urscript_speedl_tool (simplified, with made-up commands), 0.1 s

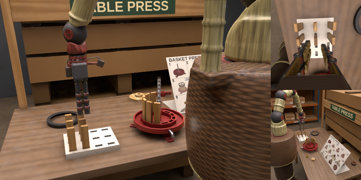R -206 363 871, 1 100 0, -32 0 95, 30. Base. Camera 526, -1 32 95, 100 2 0

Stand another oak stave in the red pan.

speedl(in_tool([0.004, -0.003, 0.012, 0.00, 0.00, 0.00]), a=5)
rq_move(197)
set_base([0.000, 0.000, 0.00])
